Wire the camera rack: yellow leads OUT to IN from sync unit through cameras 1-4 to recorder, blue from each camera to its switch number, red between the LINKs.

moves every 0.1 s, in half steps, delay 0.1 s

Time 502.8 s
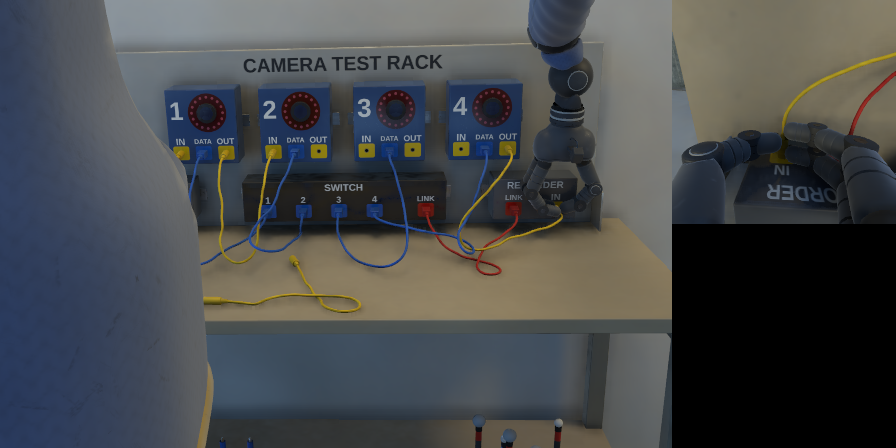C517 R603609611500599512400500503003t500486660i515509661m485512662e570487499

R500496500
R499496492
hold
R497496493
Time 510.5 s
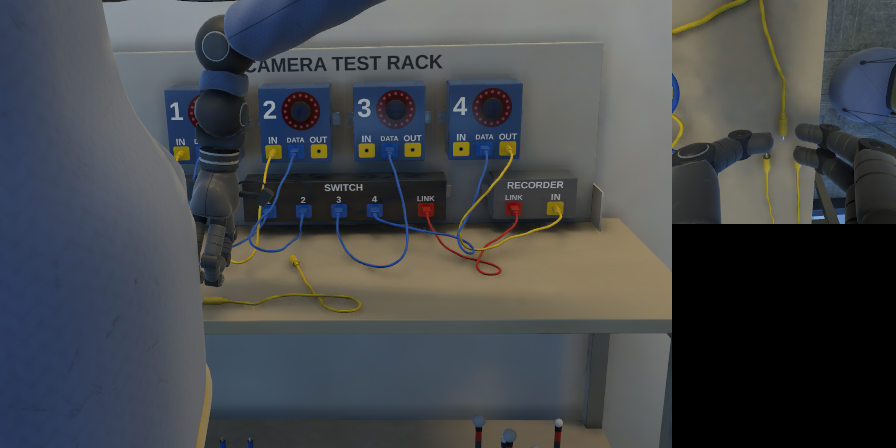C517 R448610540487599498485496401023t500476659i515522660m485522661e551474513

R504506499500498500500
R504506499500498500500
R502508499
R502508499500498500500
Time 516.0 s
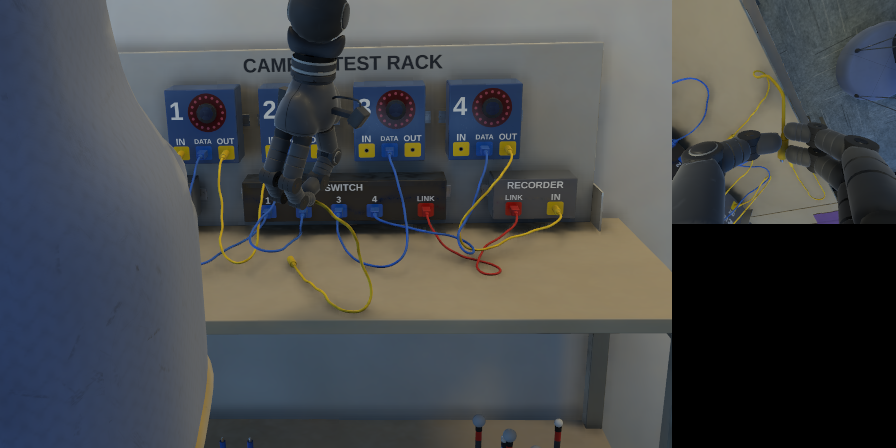C517 R489572520488598517444508417003t500486660i515509661m485513661e596461467

R618474488503536497500
R621478496503536497500
R621484502503536497500
R623488506502536495500
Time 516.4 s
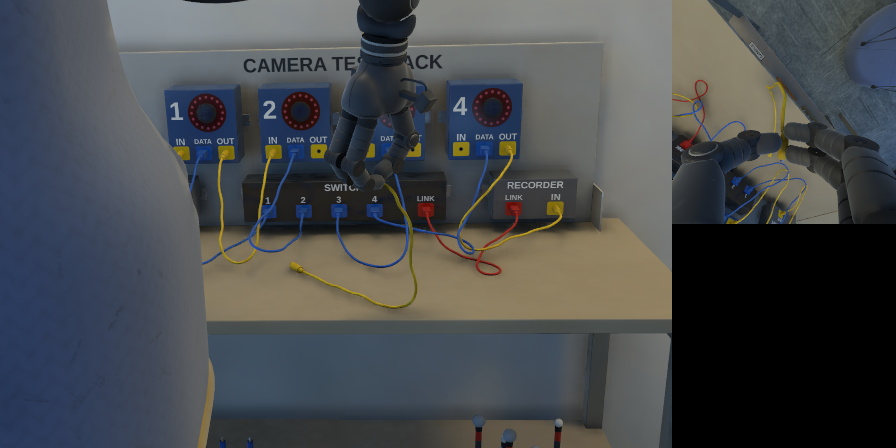C517 R515566518493597523425510434003t500486660i515509661m485513661e610468441

R622490515502536495500
R618490527500536496500e514518443
R605496549500534494500
R589500575499534492500
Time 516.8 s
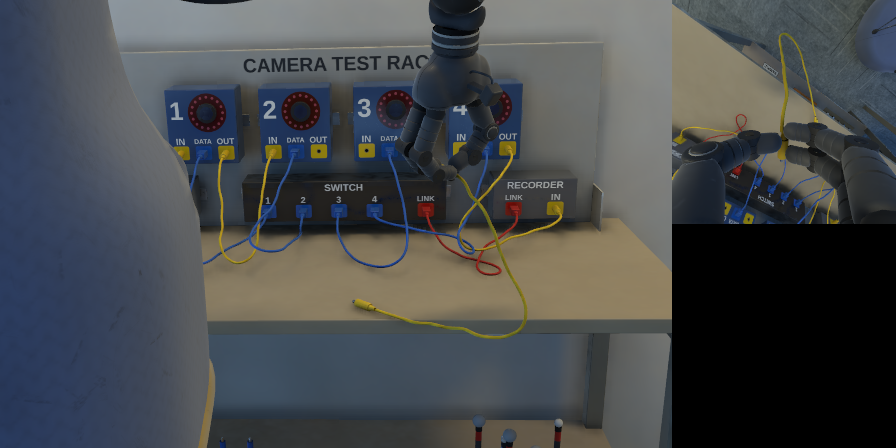C517 R541564521501597525411512456003t500486660i515509661m485513661e615474425

R564508597499532492500
R540510613499532492500
R519514619498530490500e455456621
R504514621496528489500e441454635
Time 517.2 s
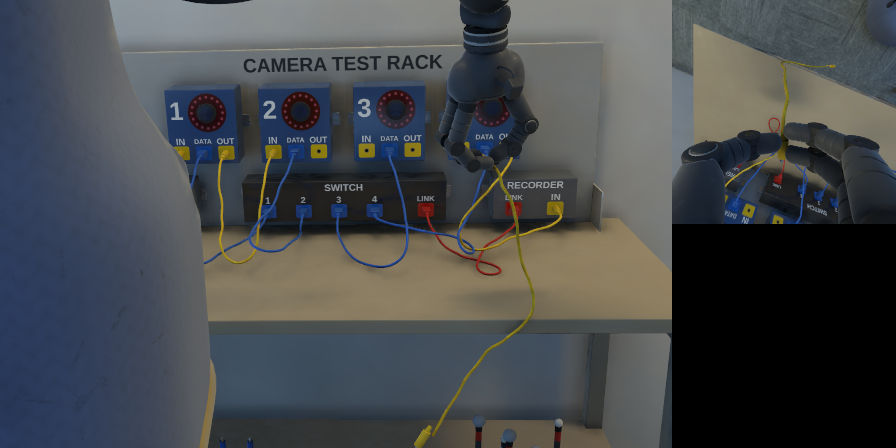C517 R556566540510597522404515478003t500486660i515509661m485513661e611469437

R496514622496526489500e430462639
R494516623496524489500e421476638
R495516624496520489500e414482632
R494516627498516490500e410492626
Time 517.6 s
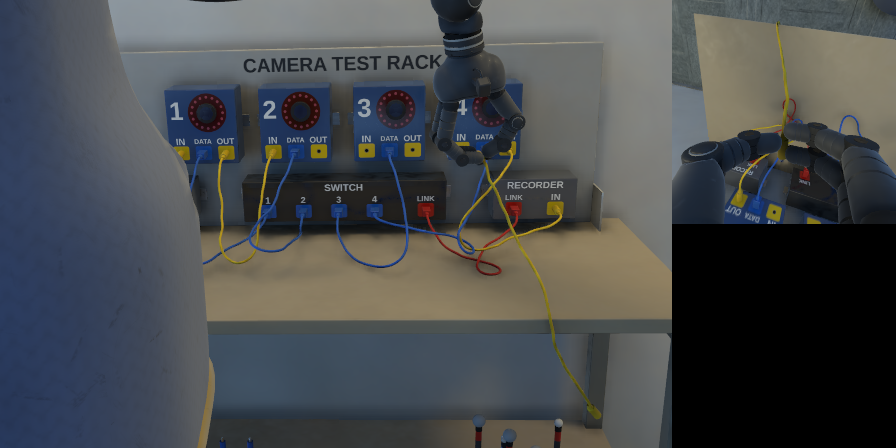C517 R557570566520597514402521496003t500486660i515509661m485513661e597461466

R495520624500508494500e413504611
R495524620500502496500t500520486i500484490m500481489e418514597
R499524601e429516577
R498520578
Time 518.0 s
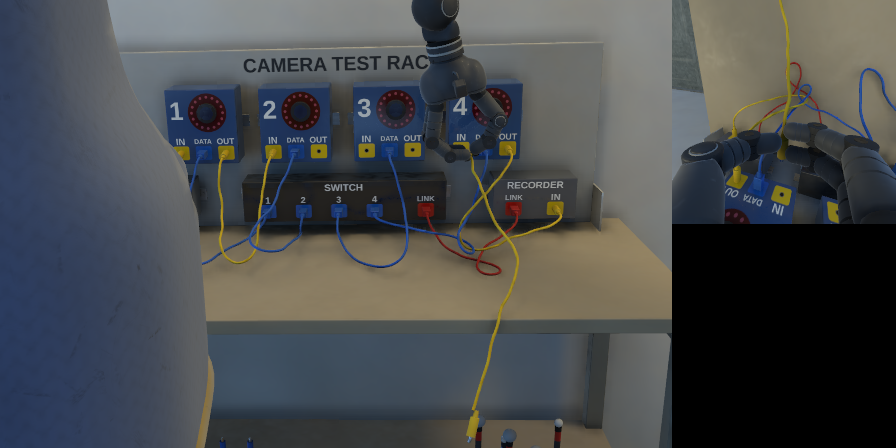C517 R557575592525596510403525503003t500486660i515509661m485513661e579460489

R500512554
R499504537
R498498518
R498496505
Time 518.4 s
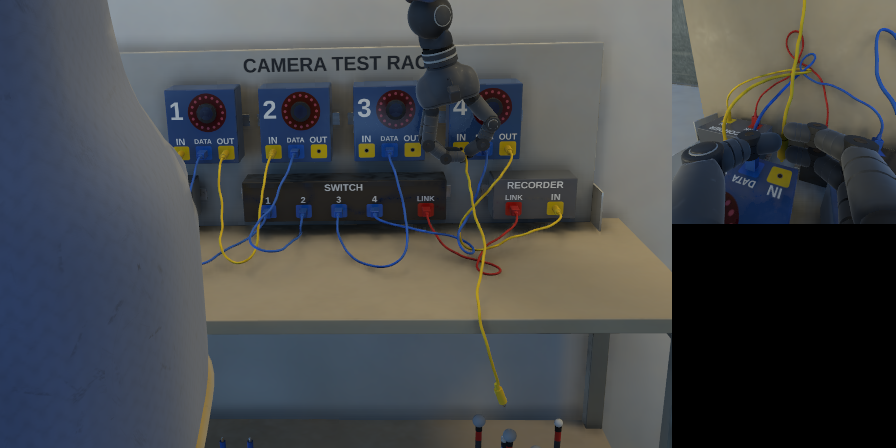C517 R557579605525596510403525503003t500486660i515509661m485513661e570462498

hold
hold
R497496499
hold
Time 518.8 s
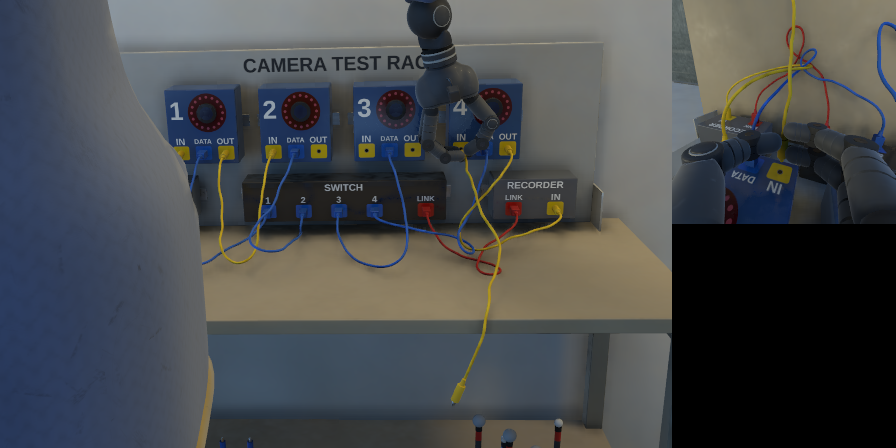C517 R557579606526596511403526503003t500486660i515509661m485513661e569462499

hold
R498496505502502499500
R498494511
R499494513502502499500
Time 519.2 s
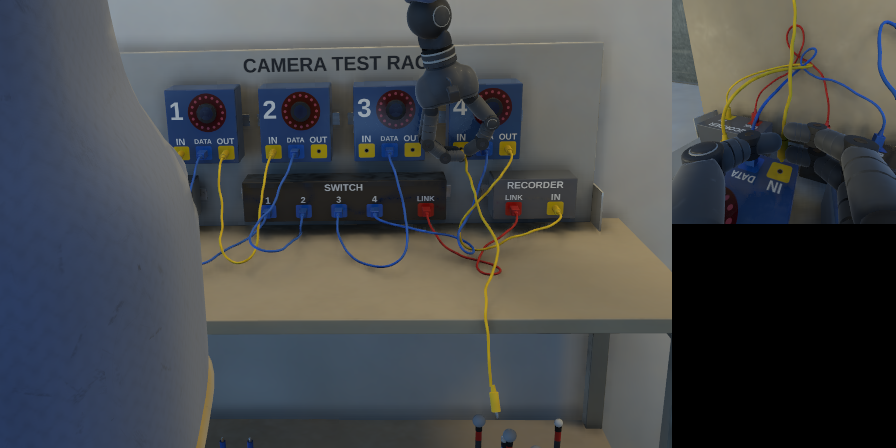C517 R557579607526596511403526504003t500486660i515509661m485513661e569463499

R499494513502502499500
R500496511
R498496507
R500496504
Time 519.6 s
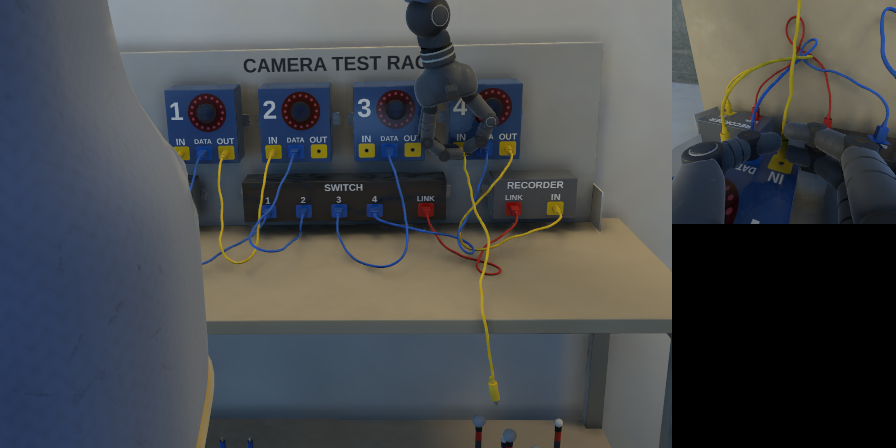C517 R557579610526596512404526505003t500486660i515509661m485513661e567463501

R498496505
R498496505
R498496507
hold
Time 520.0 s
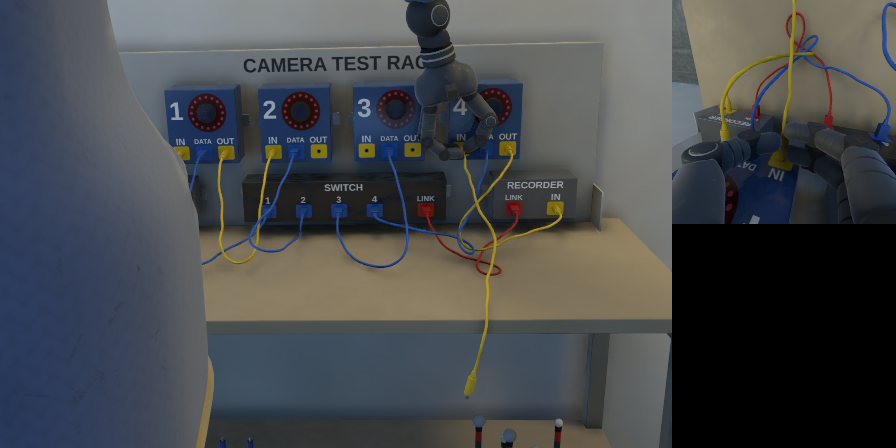C517 R557579612526596512404526505003t500486660i515509661m485513661e566463502

hold
hold
R500496504
R499496509
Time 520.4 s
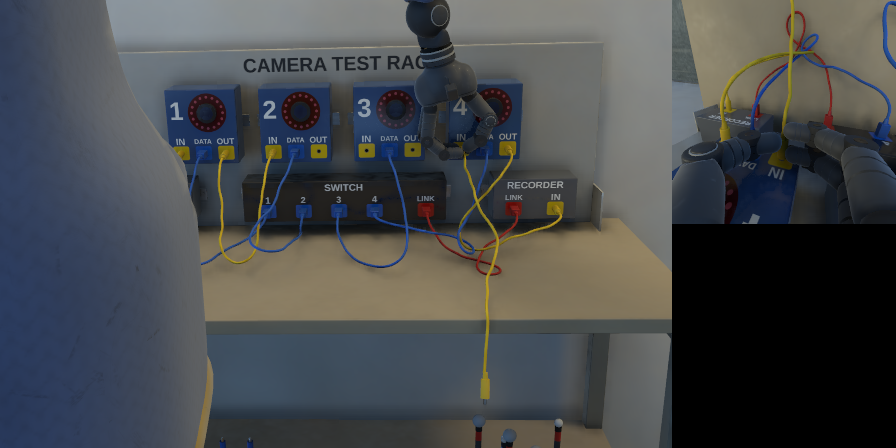C517 R557579612526596512404526505003t500486660i515509661m485513661e565463502

R499496513
R499496513
R499496513
R500496515
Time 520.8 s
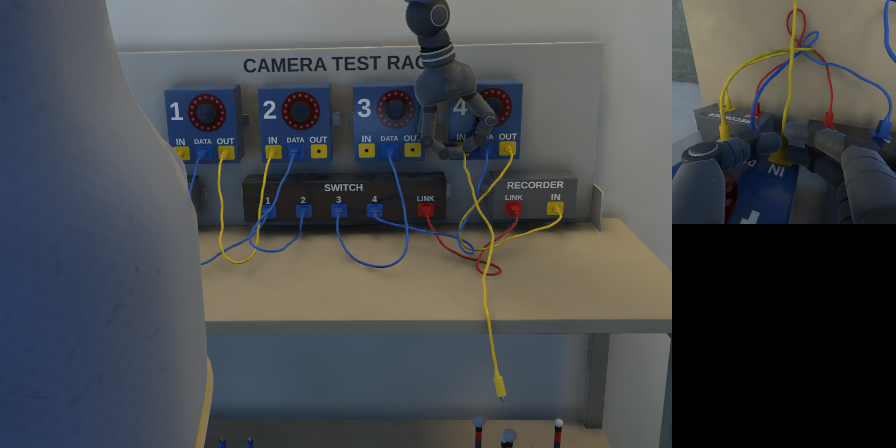C517 R557579613526596512404526505003t500486660i515509661m485513661e564464503

hold
hold
R500496504
R499496496
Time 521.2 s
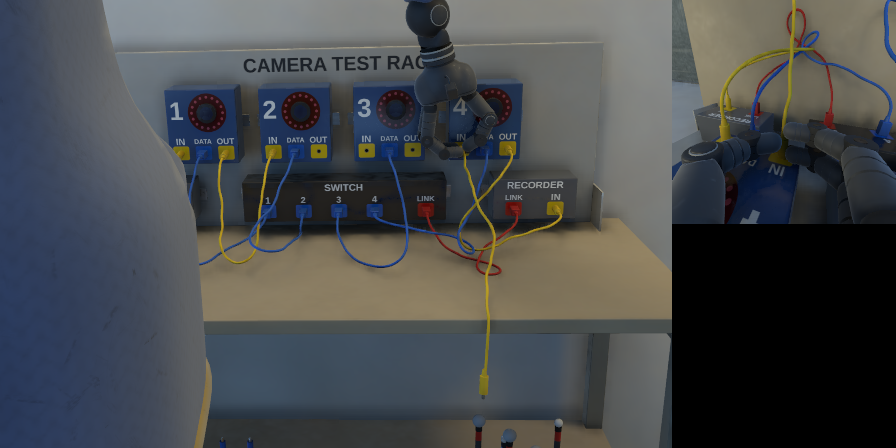C517 R557579613526596511404526505003t500486660i515508661m485513661e563464504

R498496494
hold
hold
R498494494
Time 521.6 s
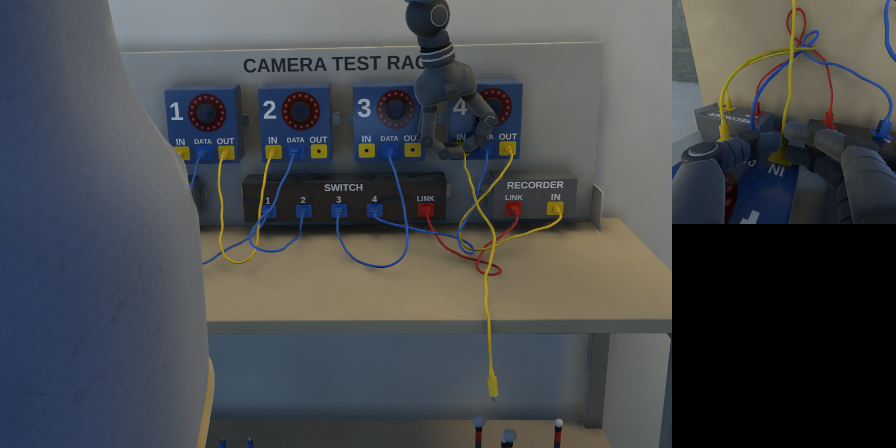C517 R557579613526596512404526505003t500486660i515508661m485513662e565464503

hold
R499494496
hold
hold
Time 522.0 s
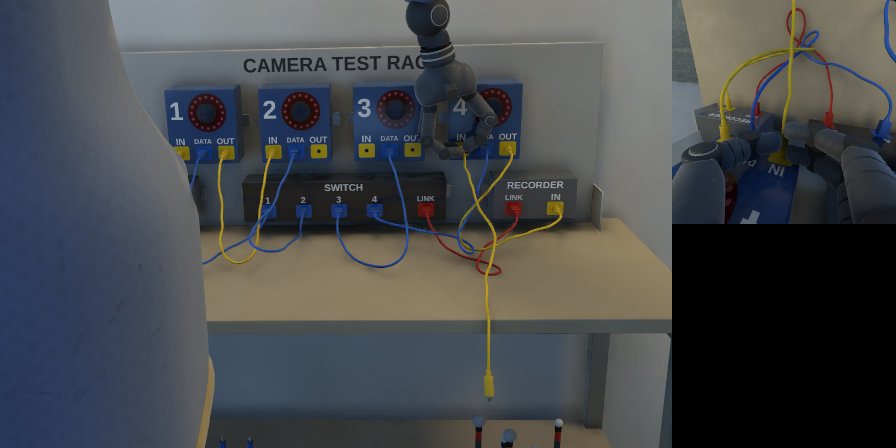C517 R557579613526596512404526505003t500486660i515508661m485513662e565464502

hold
hold
hold
hold
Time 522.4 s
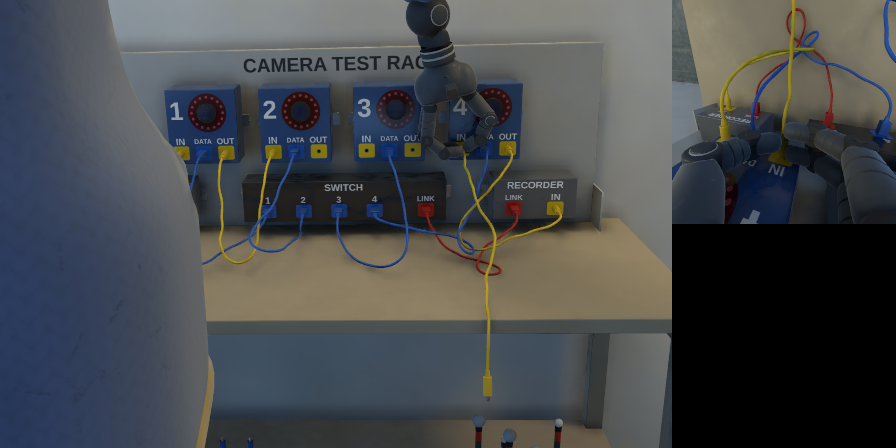C517 R557579613526596512404526505003t500486660i515508661m485513662e565464502

Rt500514490i500490493m500487492
Rt500501497i500503497m500499496
Rt500491499i500513499m500509498
Rt500489500i500515500m500511499
Rt500489500i500513501m500511500
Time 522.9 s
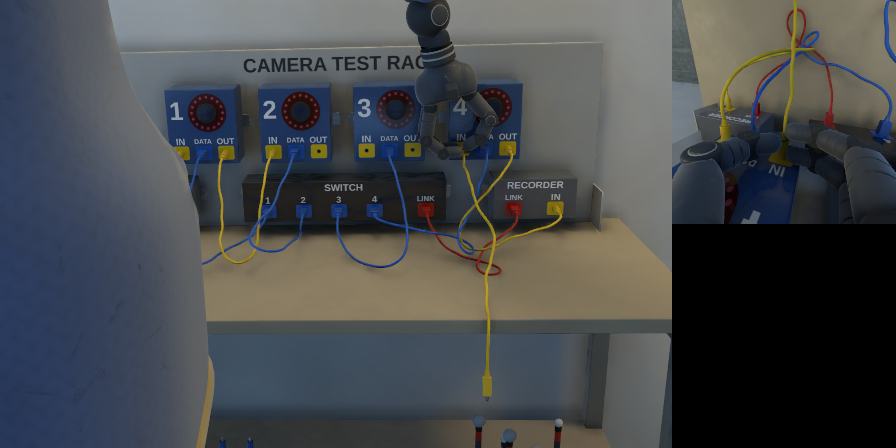C517 R557579613526596512404526505006t500485658i515512659m485514660e565464502

Rt500496500i500506500m500505500
Ri500501500m500501500
hold
hold
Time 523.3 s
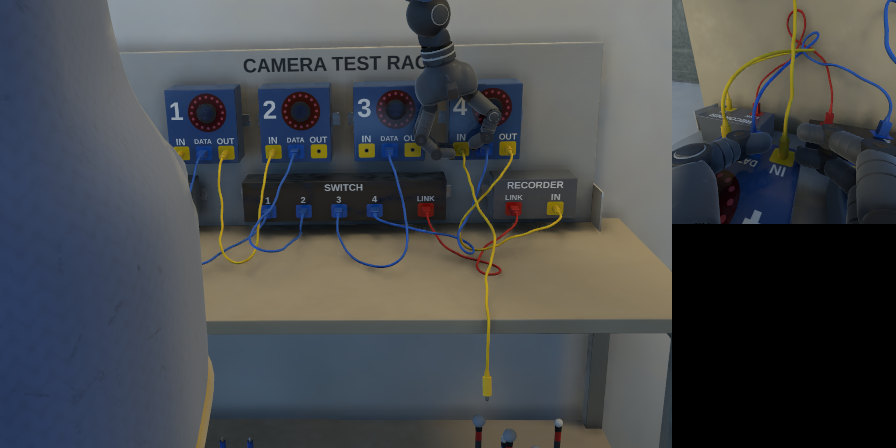C517 R557579613526596512404526505027t500475658i515524660m485524660e565464502

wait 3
R497496497
hold
R497496497500502500500
hold
hold
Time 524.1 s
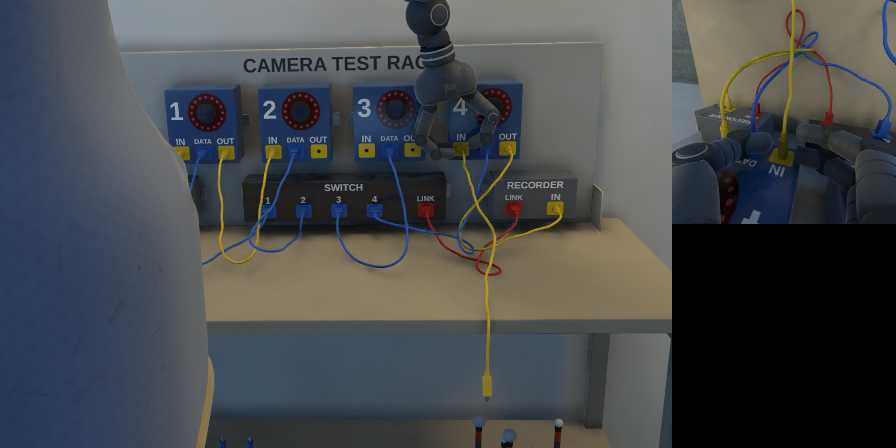C517 R557579613526596512404526506026t500475659i515523660m485523660e565464502

R490474487t500499500i500501500m500501500
R486454469
R489450429
R497462394498496501500
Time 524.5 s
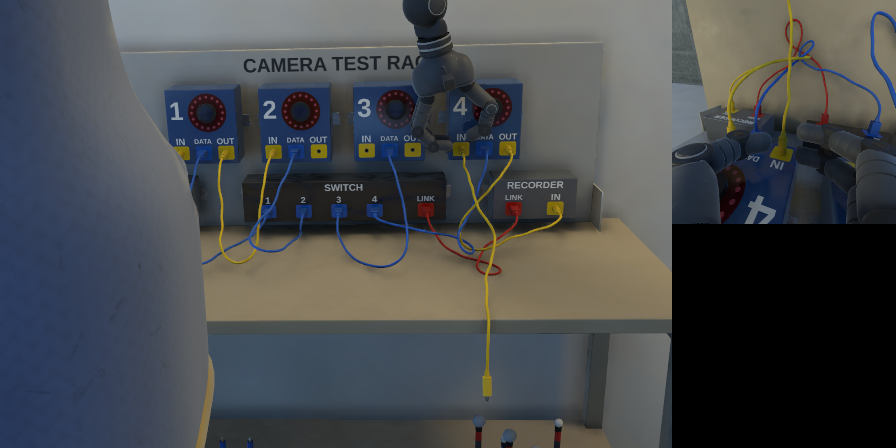C517 R555573609526596512404526506027t500475658i515524660m485524660e567461500

R503476376493474503500e581490417
R502484374486448503500e579490411
R499494387481430501500e566496421
R497500398477418501500
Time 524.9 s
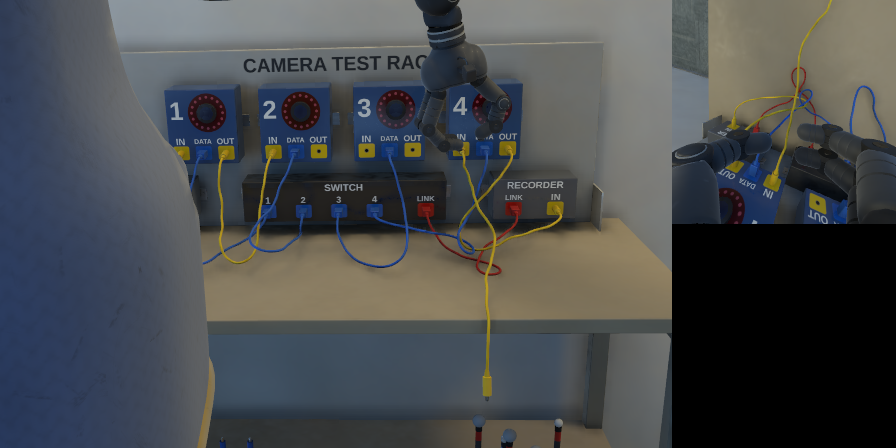C517 R556568583522597513405525480028t500474658i515524660m485524660e584458482

R494504408475412497500
R496506412476412494500
R495506416479414491500e528502457
R497504420480414488500e523498461
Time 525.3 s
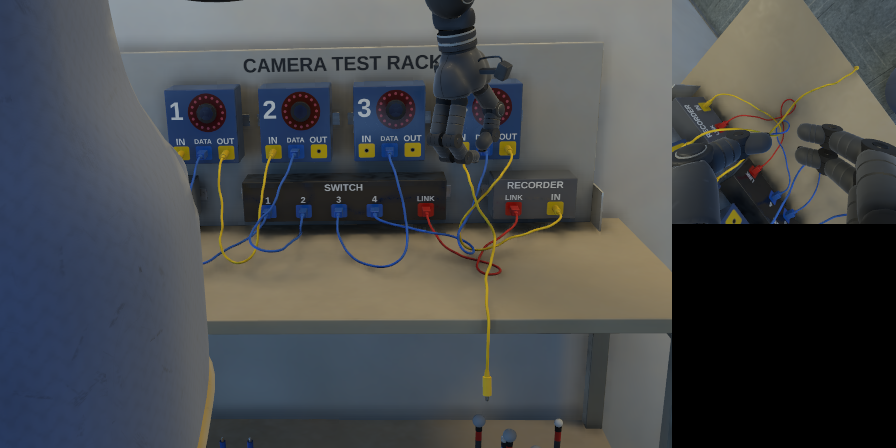C517 R555570564518598511438520424028t500474658i515524660m485524660e595458468

R495504422483414483500
R494504423486414482500
R494506423490414480500
R494508423492414480500e535524437
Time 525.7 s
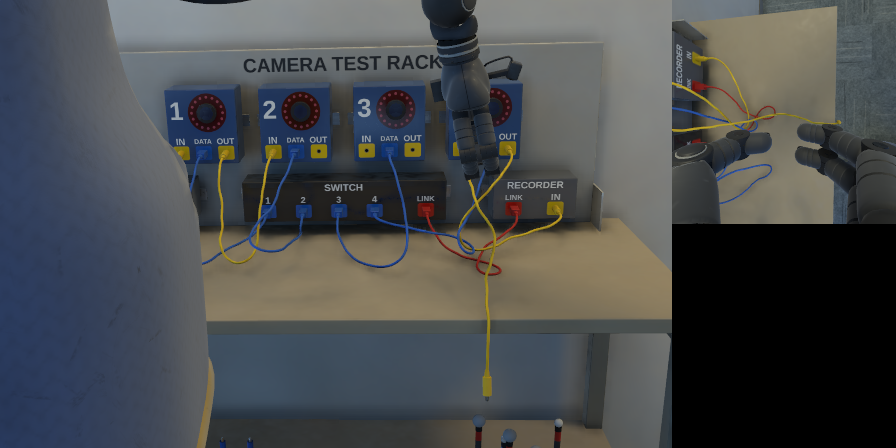C517 R555571548523596514498514401028t500474658i515524660m485524660e601459458

R495512420496414478500e540532422
R495516422500416478500e545544405
R495522427503422481500
R495526433504428483500
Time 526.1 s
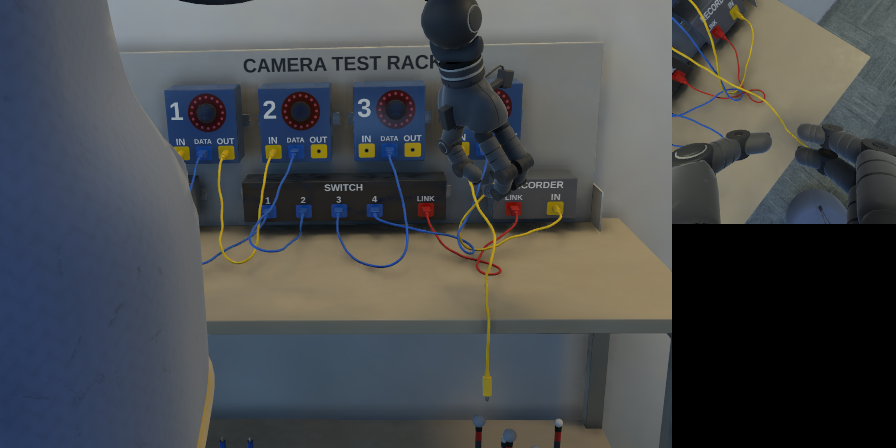C517 R554574532525593528559508420028t500474658i515524660m485524660e609465442

R497532443505434485500
R498538456508442488500
R497544465510448492500
R498548468508450493500
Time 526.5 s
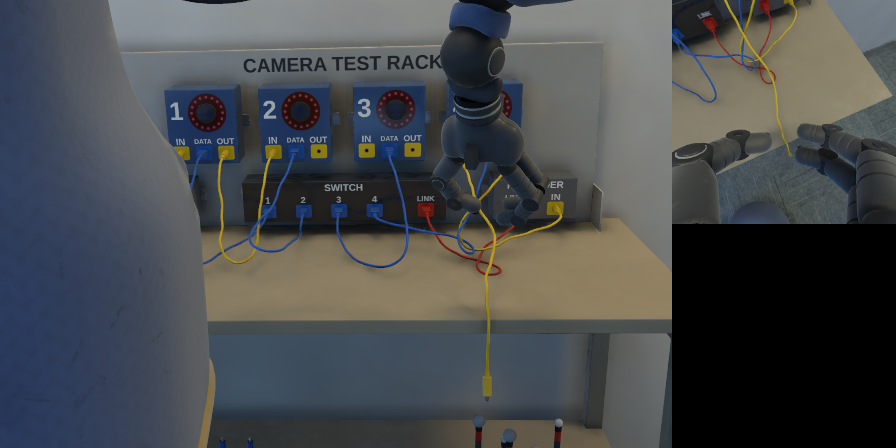C517 R554582522518589543589503455028t500474658i515524660m485524660e616480418

R499554477509452495500
R501560485511454496500
R502562489511458496500
R503556490508472499500
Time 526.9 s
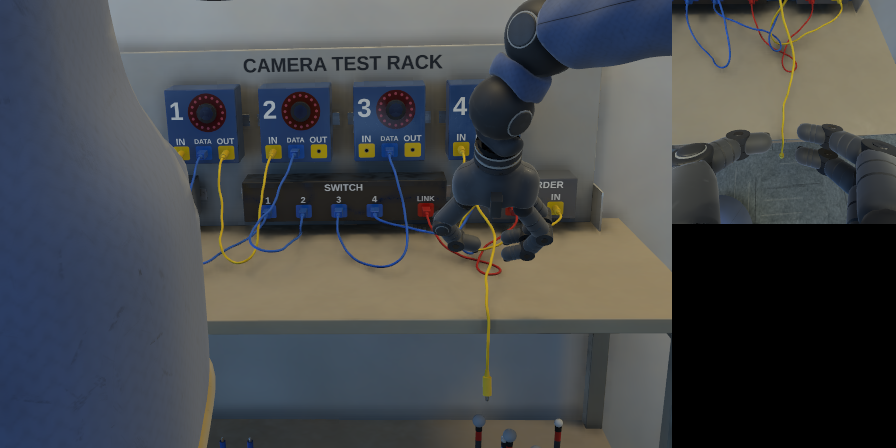C517 R554595518506585552599500488028t500474658i515524660m485524660e618491395

R500546494e499498477
R499528498
hold
hold
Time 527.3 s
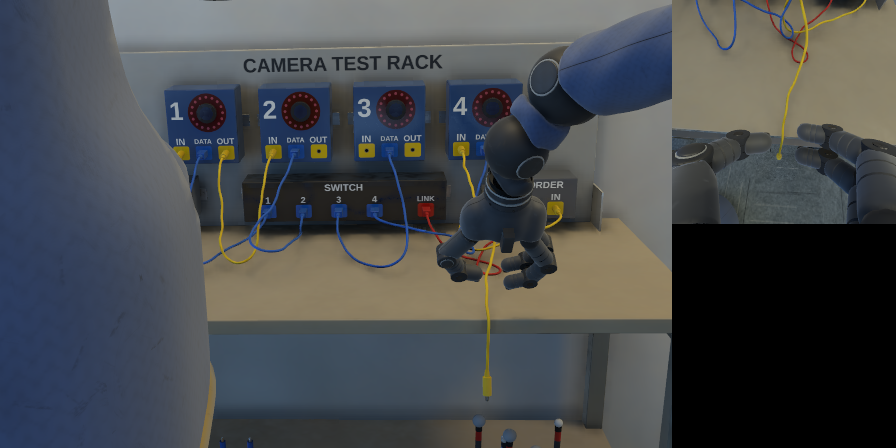C517 R554603517502584554600500497028t500474658i515524660m485524660e618492390

hold
R498506507e503490512
R498518518e500484534
R498534529e501482553
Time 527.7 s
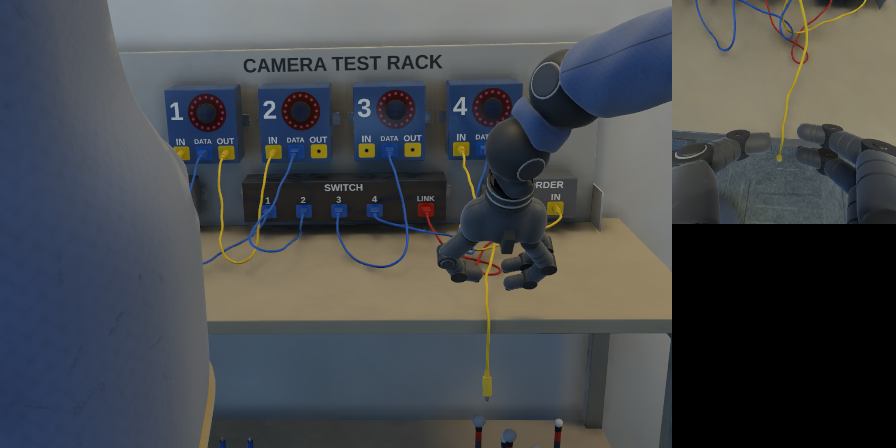C517 R554604518501584555600500497028t500474658i515524660m485524660e618491390

R500542534
R501538530
R501528519
R501518513
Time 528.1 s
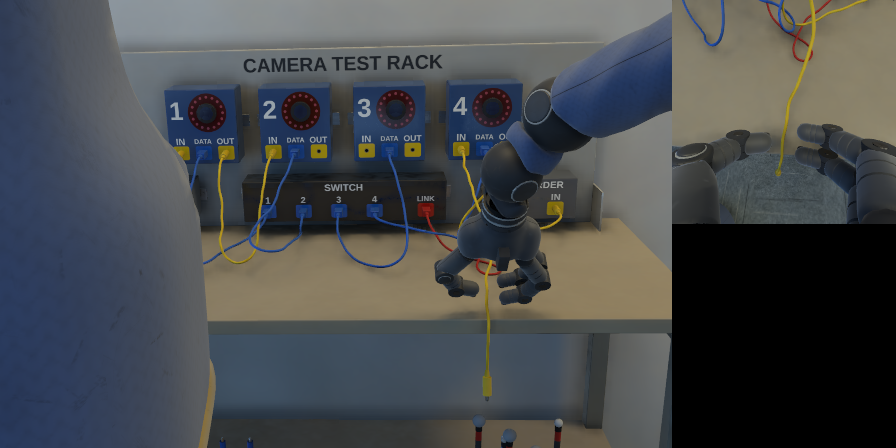C517 R554613525502584554600500497028t500474658i515524660m485524660e618488403

R498512507
hold
R498500501
hold
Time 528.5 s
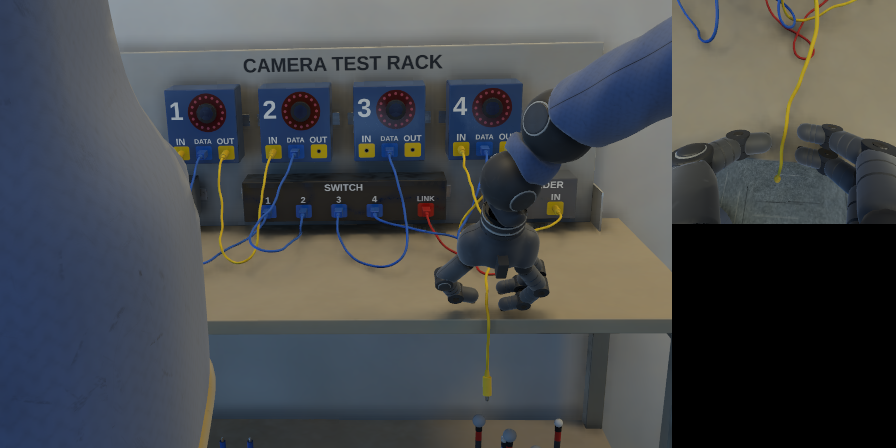C517 R554616527501584554600500497028t500474658i515524660m485524660e618487407

hold
Rt500505500i500496500m500496500
Ri500495500m500495500
Rt500505500i500495500m500495500
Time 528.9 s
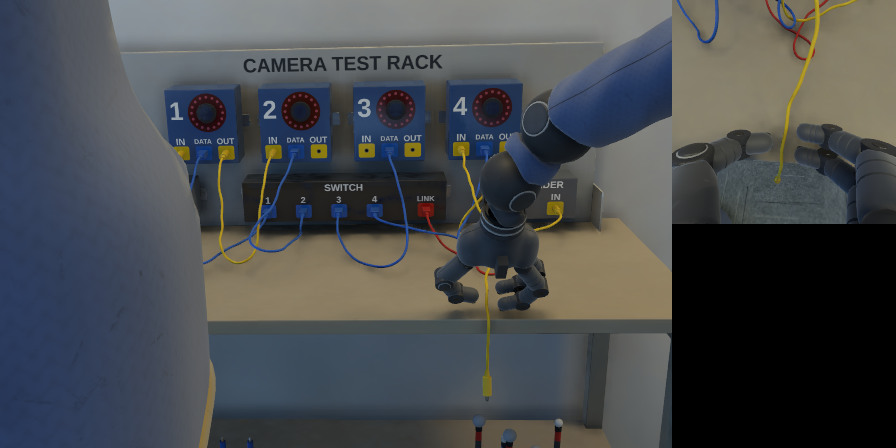C517 R554616527501584554600500497024t500477658i515523660m485523660e618487408

Rt500503500i500495500m500495500
Rt500502500i500495500m500495500
Rt500503500i500495500m500495500
Rt500503500i500495500m500495500
